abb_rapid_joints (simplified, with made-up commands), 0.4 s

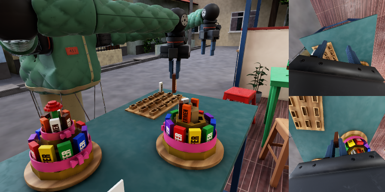R joints 98 26 -94 102 -83 88 -28, 738 32 218, -1 0 -100, 97 24 -1, 13. L joints 97 64 -87 104 -85 98 -82, 749 424 267, 0 0 -100, 85 -53 0, 62. Torso joints 623. Base. Camera 1057 -617 391, -56 76 -34, 81 58 -4
T_ROB_R: MoveAbsJ [98.2,25.9,-93.6,101.9,-83.0,88.3,-28.5], v10, fine, tool0;
T_ROB_R: g_MoveTo 13.2;
T_ROB_L: MoveAbsJ [97.1,64.2,-87.1,104.3,-85.1,97.8,-81.8], v10, fine, tool0;
T_ROB_L: g_MoveTo 62.2;
Set_torso [623.1];
Set_base [0.0,0.0,0.0];

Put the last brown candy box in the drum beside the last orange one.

T_ROB_R: MoveAbsJ [99.4,28.1,-93.3,93.2,-82.1,90.4,-44.4], v300, fine, tool0;
T_ROB_R: g_MoveTo 8.2;
T_ROB_L: MoveAbsJ [97.0,64.3,-87.1,104.3,-85.2,97.7,-81.8], v10, fine, tool0;
Set_torso [624.5];
